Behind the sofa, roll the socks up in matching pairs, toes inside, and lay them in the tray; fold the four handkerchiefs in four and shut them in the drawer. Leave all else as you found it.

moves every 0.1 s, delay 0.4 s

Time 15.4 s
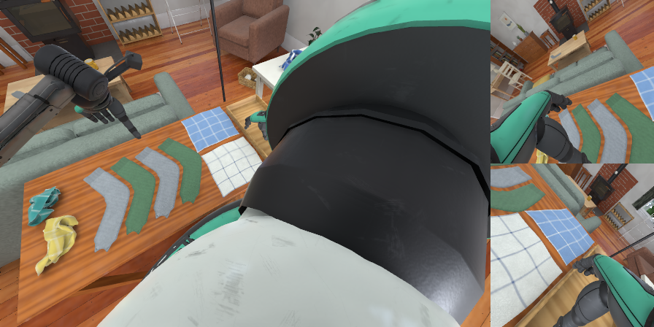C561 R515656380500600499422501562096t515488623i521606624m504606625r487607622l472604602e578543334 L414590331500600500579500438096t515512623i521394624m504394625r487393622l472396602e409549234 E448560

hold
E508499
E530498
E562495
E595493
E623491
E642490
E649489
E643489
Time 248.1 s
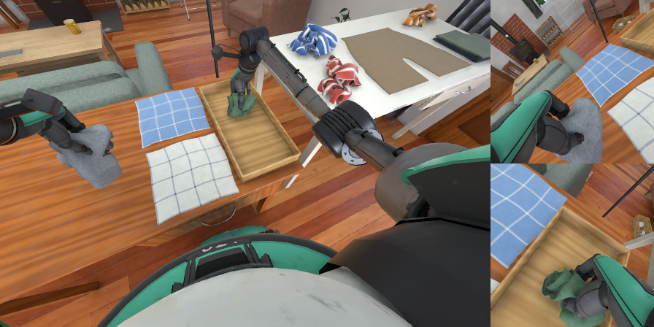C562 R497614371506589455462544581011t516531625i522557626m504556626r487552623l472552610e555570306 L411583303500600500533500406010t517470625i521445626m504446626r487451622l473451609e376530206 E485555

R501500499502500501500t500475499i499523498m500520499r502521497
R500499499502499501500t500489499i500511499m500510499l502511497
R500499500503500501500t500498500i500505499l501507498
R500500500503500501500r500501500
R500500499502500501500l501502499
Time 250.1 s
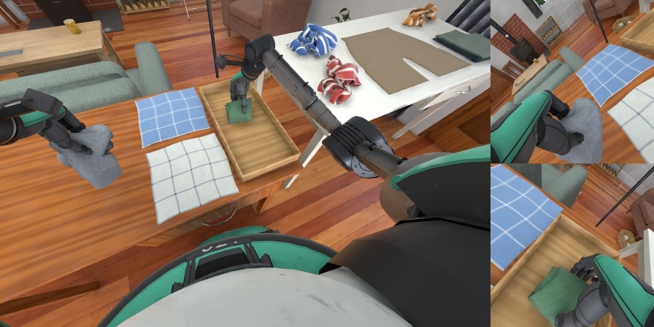C562 R497614371500596471459527587075t515502625i521592625m504592625r488593622l473591608e563576302 L411583303500600500533500406010t517470625i521445626m504446626r487451622l473451609e376530206 E485555

R500500500502500500500
R500499500502500500500
hold
hold
R500481500503499500500 L512496507
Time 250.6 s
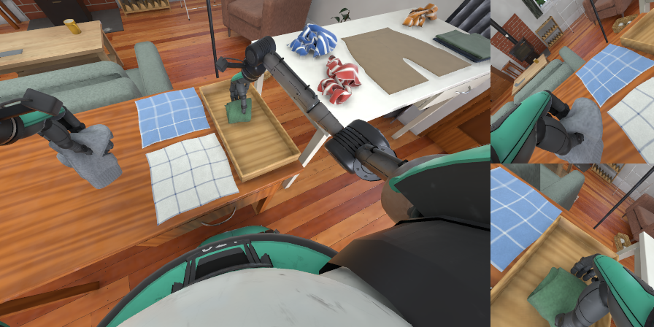C562 R497614371499597476459522589075t515502625i521592625m504592625r488593622l473591608e565577300 L411583303500600500533500406010t517470625i521445626m504446626r487451622l473451609e376530206 E485555

R500462501506499499500 L525492515
R502458501507501499500 L532492520500499500500
R506465500505503499500 L533495520
R513468499505504499500 L534495521501500501500
R520470499504506499500 L535495522e509489547
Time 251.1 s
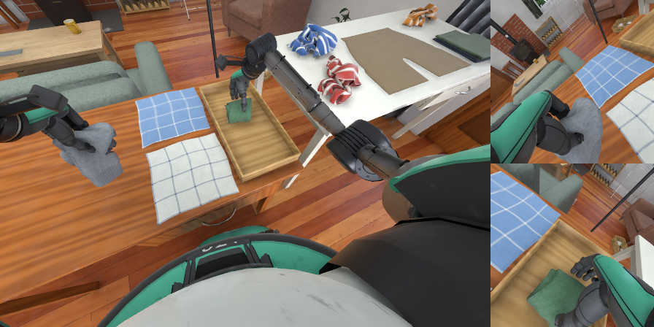C562 R497608372500598480458518589075t515502625i521592625m504592625r488593622l473591608e566577300 L414582305500600500533500406010t517470625i521445626m504446626r487451622l473451609e375530208 E485555

R529473498504507499500e522493499 L536496522502500500500e513488546
R535474497504507500500 L537497522502500500500e516490545
R539476496503506500500 L538497522502500501500e520490545
R542480496503506500500 L538498522
R543481497504507500500 L538497522502500500500
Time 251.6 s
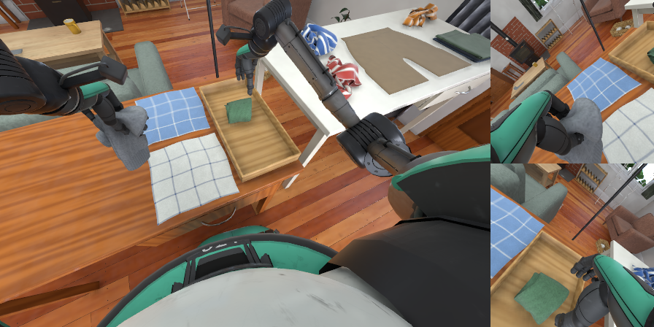C562 R504590372500599490466510594075t515502625i521592625m504592625r488593622l473591608e570573302 L432579317499600501534501406010t517470625i521445626m504446626r487451622l473451609e377524232 E485555

R542487496503507499500 L538500521502500500500
R539490496502507499500 L538499521e529498536
R537493496502506499500 L539499521502501501500e532496534
R537495496501505500500 L540500520e534499532
R537495496500505500500 L541500520502500500500e535500529
